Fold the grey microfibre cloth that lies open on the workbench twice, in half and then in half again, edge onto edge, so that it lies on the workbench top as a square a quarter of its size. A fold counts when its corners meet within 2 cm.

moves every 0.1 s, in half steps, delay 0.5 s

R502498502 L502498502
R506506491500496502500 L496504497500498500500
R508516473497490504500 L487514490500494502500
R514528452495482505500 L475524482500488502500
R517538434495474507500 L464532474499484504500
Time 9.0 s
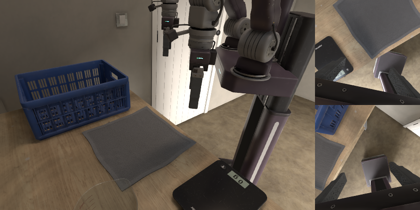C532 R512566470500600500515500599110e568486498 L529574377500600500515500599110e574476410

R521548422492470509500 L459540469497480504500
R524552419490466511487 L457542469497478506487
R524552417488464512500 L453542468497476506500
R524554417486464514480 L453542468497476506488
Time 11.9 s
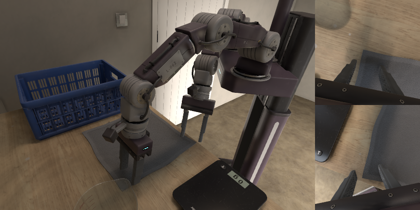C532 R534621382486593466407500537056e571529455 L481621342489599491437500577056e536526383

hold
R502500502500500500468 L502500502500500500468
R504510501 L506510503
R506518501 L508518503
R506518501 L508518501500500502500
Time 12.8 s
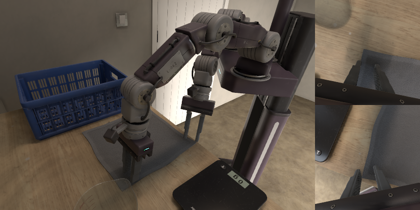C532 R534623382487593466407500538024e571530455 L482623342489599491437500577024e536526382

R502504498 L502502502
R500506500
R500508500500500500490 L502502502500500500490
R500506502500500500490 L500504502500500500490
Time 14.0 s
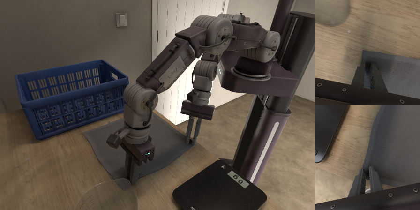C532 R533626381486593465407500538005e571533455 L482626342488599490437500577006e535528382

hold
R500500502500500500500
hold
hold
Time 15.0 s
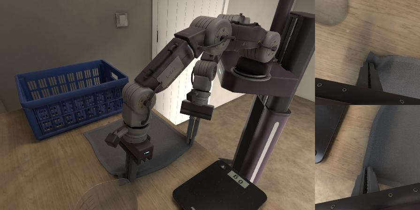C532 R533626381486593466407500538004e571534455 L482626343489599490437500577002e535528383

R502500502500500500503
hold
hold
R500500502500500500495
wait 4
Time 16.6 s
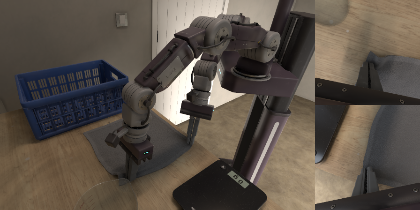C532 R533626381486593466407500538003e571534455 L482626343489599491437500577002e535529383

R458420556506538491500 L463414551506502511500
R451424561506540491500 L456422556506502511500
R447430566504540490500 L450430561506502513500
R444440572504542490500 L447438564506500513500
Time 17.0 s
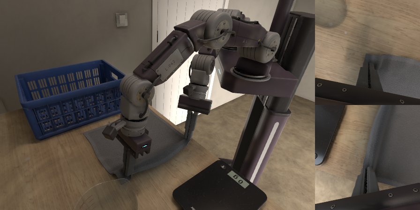C532 R529617385485593467411502546003e570525457 L479617346486599491437498577002e536521385

R441452575504542488500 L444448570508500513500
R438480579506542489500 L439474575508502515500
R436510579506542491500 L437506577506502515500
R441540575506540491500 L440536571506502513500
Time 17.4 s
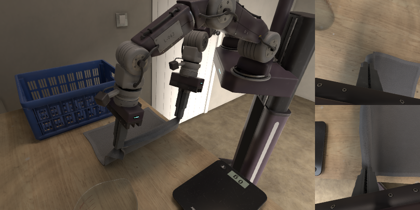C532 R519600397483595474428506569003e566515464 L469601357477597495438489578002e536512391

R446556570503538492500 L445556564506502513500
R451570563503536492500 L452570557506500515500
R456576558503534492500 L457574552504500513500
R464576549503522496500 L465572543503502509500
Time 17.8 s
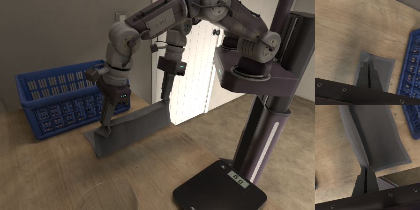C532 R505596413485597482453509588003e560515470 L456595373468595500440480578002e534511398

R471568540 L472564536
R481554531 L479550527
R486538524 L487536520
R494520513 L494518511
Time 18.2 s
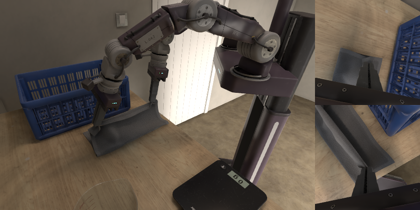C532 R494610427487599488478509597003e551527473 L445610385461592504443472577002e528520402

hold
hold
hold
hold
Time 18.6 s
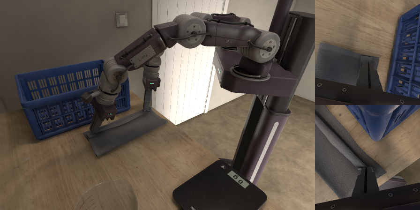C532 R488622433487599489482508598003e547536476 L440621391459591505444471578002e524531404

R516484490500494502500 L512486490498498500500
R529468474500488502500 L524470476498498498500
R541450460499482504500 L537450461499500496500
R549440449499478506500 L546440453497500491500
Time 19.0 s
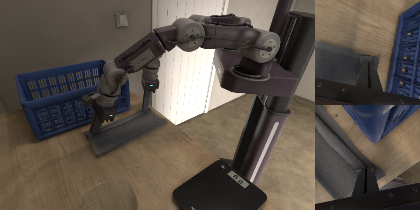C532 R488623434487599489481508598003e547537476 L440622392459591505444471578002e524532404

R554432444497474506500 L551434448495498491500
R556430440497472506500 L553432446495498491500
R557432438497472506500 L556434444496500489500
R557440434497470506500 L558440441496498489500
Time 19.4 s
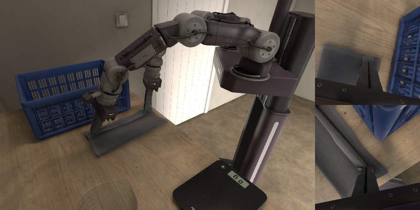C532 R492617429486598488473508596003e550529474 L443617387460592504443472577002e526526402

R563462427497466508500 L564460433494498489500
R567486424497464508500 L568484430494498487500
R562508429497464508500 L563506435494498487500
R552520440497466508500 L555520446496498487500
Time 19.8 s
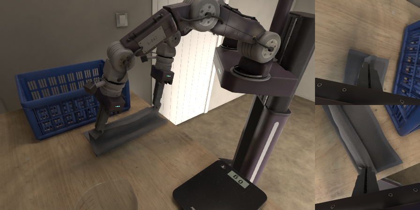C532 R503603415483597483455508589003e558518470 L454603375466594501441478578002e531514398

R542522454497472508500 L543522460496500489500
R529514470497480506500 L529514472495500493500
R507498497498496500500 L508496499498500500500
R484478524499512496500 L488478522501500504500
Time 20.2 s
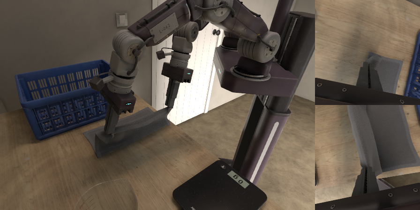C532 R516599400483596478434506575003e565517464 L467599361474596497439486578002e537510393

R467462543501524494500 L469462541503500507500
R458456556503530492500 L459456552505500509500
R449462565503534492500 L451462561504502511500
R444478570504536490500 L447476566506502513500
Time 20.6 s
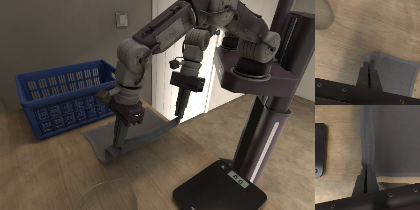C532 R522603393483595474424504565003e568518461 L472602355478597495438490578002e537511390

R444504572504536490500 L444502568506502513500
R446528568503536492500 L447528564506502511500
R449548563503536492500 L452546559504500511500
R454558559503536492500 L454558555504500513500
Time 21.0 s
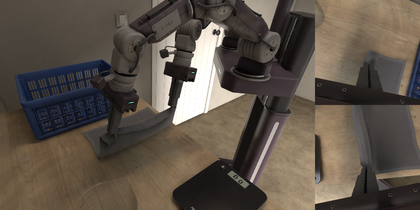C532 R512595403483596478439507579003e564515466 L464595365472596498439485578002e536508395

R459568554503532494500 L459566550504502513500
R464570549503526494500 L466568545504502511500
R469566541502516498500 L471564538
R476560537500506500500 L476558533
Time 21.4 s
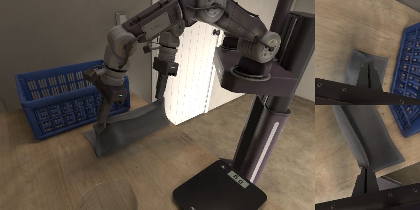C532 R500600417486598485463509592003e556520470 L452600378465594501441477577002e532513400

R481548527 L482544525
R487532520 L489532518
R496516512 L496516512
L501504504
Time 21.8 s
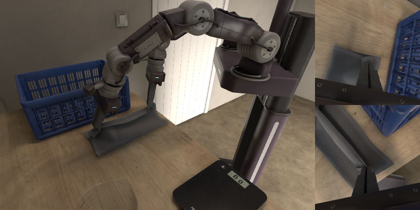C532 R492614428487599489481508598003e550533473 L444614388460591504443471577002e526523403

hold
hold
hold
R504498503500502500500
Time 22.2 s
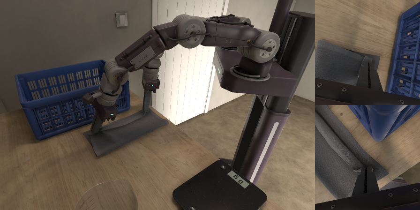C532 R488622432487599489481508598003e548539475 L441622392459591504444471577002e524530405

R504498503500502500513 L502498502500500502514
hold
hold
hold
R501498504 L502496502502500500500
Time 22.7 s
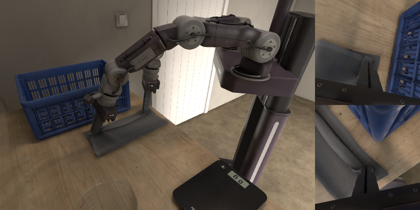C532 R488622432487599489481508598003e548539475 L441622392459591504444471577002e524531405

R500496514 L496494510504500503500
R500494526 L489490518507500505500
R498484538 L484482526511502508500
R497474542502500502500 L481472527513504510500
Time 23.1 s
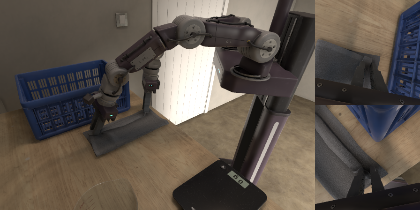C532 R488622432487599489482508598016e548539475 L441622392458591504444471577016e524530405

R497460540 L488458524509510510500
R498450538502502498500 L498448522505518507500
R502450537503502496500 L525456522496532501500
R504460539505500497512 L551472525487548496506
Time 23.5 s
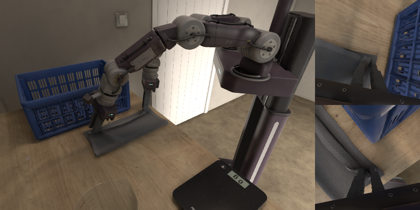C532 R487621436487599489482508598016e547533477 L438620395456589509445465576016e524531405

R505468541505500495500 L570486530483556495500
R503470543503500494540 L579494535483556493520
R503472545503500494500 L587500539481556493500
R503474545505500497529 L591502539481556493514
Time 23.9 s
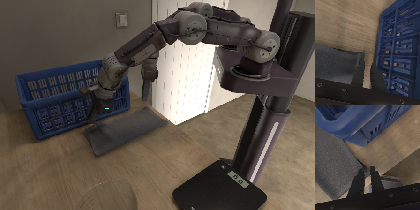C532 R486612444487599491483507598016e547523481 L438612400454587518458461582016e525525404

R502474547505500497500 L592506542481556493500
R503472545503500494526 L594508542481556491512
R501472545503500494500 L594510542479556491500
R501472545505500497500 L592512542479556491500
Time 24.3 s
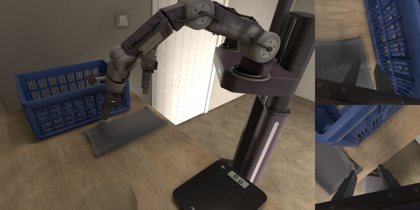C532 R486606453491599493483505598056e547518486 L453610406465591522493474596036e529513406

R501474545505500497500 L591514541479556491500
R503474543503500494500 L587518541479556491500
R501474541503500494500 L575520535481550491500
R502478535505500497500 L560522528485544491500
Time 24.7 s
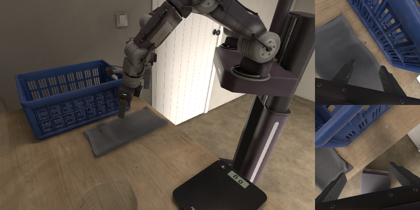C532 R486600462494600495483503598110e546514490 L472612414478596520531487594062e534504411

R501484529505500497500 L541522521489534494500
R503488521503500496500 L524522512490526496500
L512514504494514497500
R503496505
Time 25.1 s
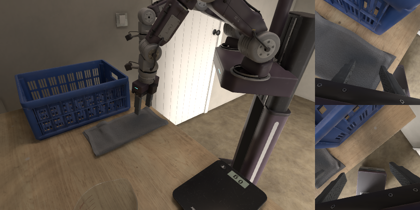C532 R486595471498600498483502598110e546512494 L490616422490599512565497576062e536499418

hold
hold
hold
hold
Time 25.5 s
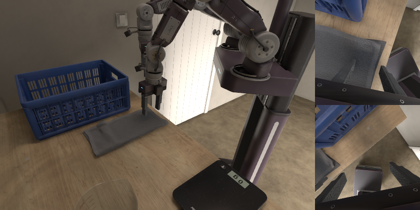C532 R486593475500600500483500598110e545511496 L495620425495600506578500562062e535500422

L502500502500500500477
L502512500500502500500
L500522498498504502500
L499526496
L500522498
L502514500
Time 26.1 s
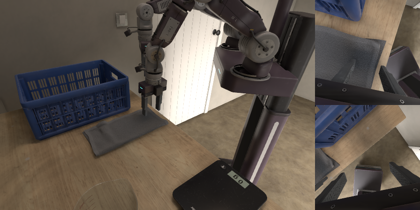C532 R486592475500600500483500599110e546511496 L495620425496600506578499562062e535500422

L502506502
L502504500
L502502500500500500490
L500502500
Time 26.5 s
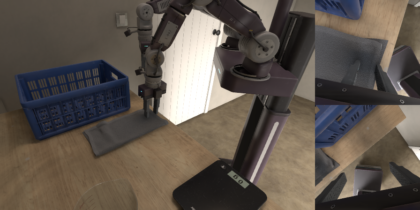C532 R486592475500600500483500599110e546511496 L495625424495600506579500561039e532504422

L496502497500500498490
L497504495500500498490
L497502495500500500490
L497502495500502502490
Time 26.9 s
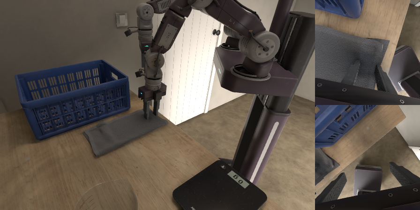C532 R486592475500600500483500599110e545511496 L495626424495600506579501561039e532504422

L495504495500502500490
L494502497500500500491
L494502497500500500494
L496504497500500500494
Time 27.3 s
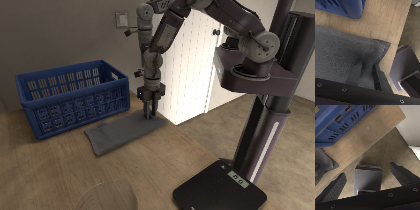C532 R486592475500600500483500599110e545511496 L494626424496600506579500561029e532504421

L498502498
hold
hold
hold
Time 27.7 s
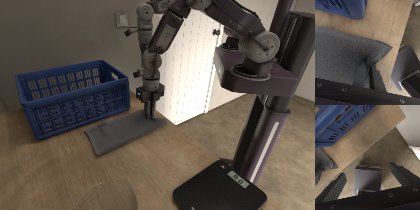C532 R486592475500600500483500599110e545511496 L493626423496600506580500560012e531505421

hold
hold
L498484498
L493468495500500502500
L486446488499500506500
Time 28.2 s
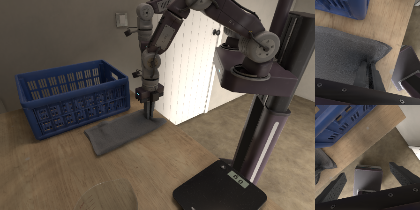C532 R486592475500600500483500599110e545512496 L492626423496600506580500560009e531505421

L479428482499498508500
L475426480499498508500
L473438479499500506500
L482464487499500504500
hold
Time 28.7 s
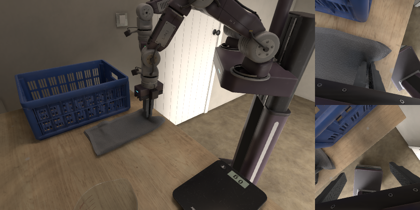C532 R486593475500600500483500599110e545511496 L490620421494600506580501560009e534501420

hold
hold
hold
hold
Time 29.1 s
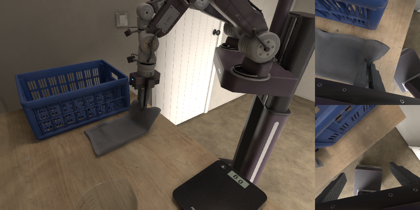C532 R486592475500600500483500599110e546511496 L485607417490599505579505561009e539496418

hold
hold
hold
L487476490499500504500
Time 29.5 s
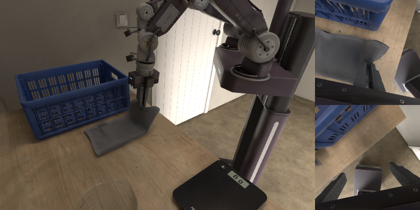C532 R486592475500600500483500599110e546511496 L485608417489599505579505561009e539496418

L471456479501500508500
L459444469500500510500
L450446461498500512500
L439460453498500512500
L431484448500500512500
L433518450500500514500
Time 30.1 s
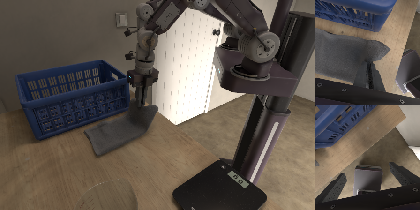C532 R486592475500600500483500599110e546511496 L482603415487599505579507561009e540495417

L439544453497500516500
L444560458498498514500
L451566464498498514500
L459564469498500510500
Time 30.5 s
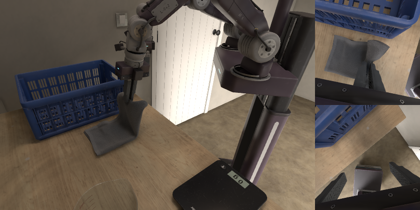C532 R486592475500600500483500599110e546511496 L469595405479598505578513561009e538498413

L466558474499500506500
L475546480
L482534487
L491518494
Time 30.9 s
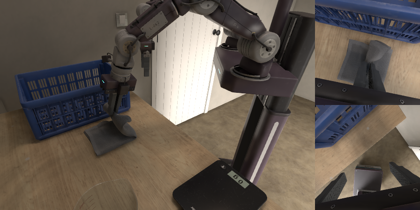C532 R486592475500600500483500599110e546511496 L457607396471596505577520561009e530510407

hold
hold
L502496502500500502500
hold
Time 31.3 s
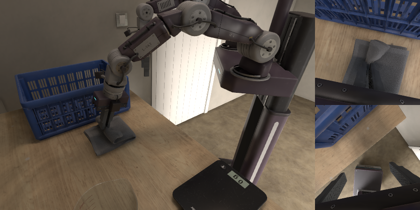C532 R486592475500600500483500599110e546511496 L450617391469595505576522561009e526523404

hold
hold
L504498503500500500512
hold
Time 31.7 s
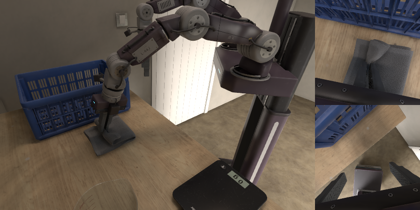C532 R486592475500600500483500599110e546511496 L450618391469595504576522561009e526524404

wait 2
L496496497497500504500
L486494490495500507500
L477488482490498511500
L468482474488498514500
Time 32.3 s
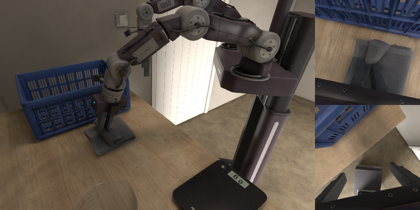C532 R486592475500600500483500599110e546511496 L450618391469595505576522561021e526524404

L464470474487498518500
L464456472487498520500
L489444482491498507512
L534436502499498482500
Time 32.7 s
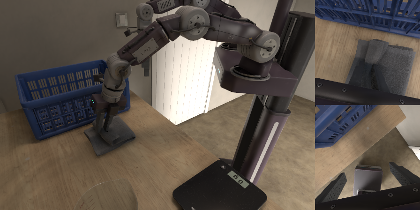C532 R486592475500600500483500599110e546511496 L447618389466594502575526560021e526524404

L574436518504500464540
L595442524507500459540
L597450526507500459540
L589454525506500463540
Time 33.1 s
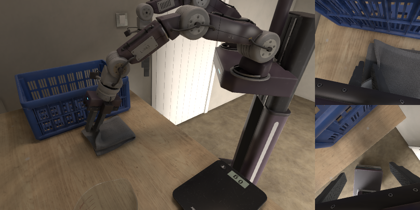C532 R486592475500600500483500599110e546511496 L440611383455589493571540558021e526521404

L574462520506500466521
L558472516505500472500
L538482512503500482500
hold
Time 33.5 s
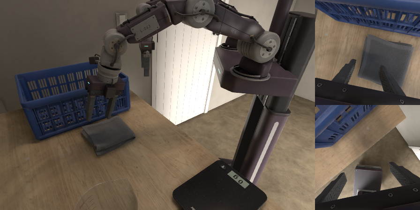C532 R486592475500600500483500599110e546511496 L454599386477597496578521560075e530513406

L510496504501500496500
hold
hold
hold
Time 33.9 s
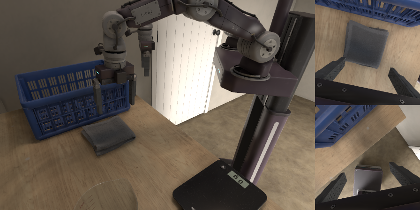C532 R486592475500600500483500599110e546511496 L468592389497600499580503560110e530511407

hold
hold
hold
hold
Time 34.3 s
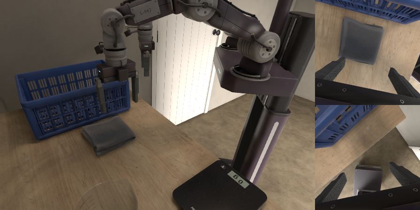C532 R486592475500600500483500599110e546511496 L469591390500600499580500560110e530511407

hold
hold
hold
hold
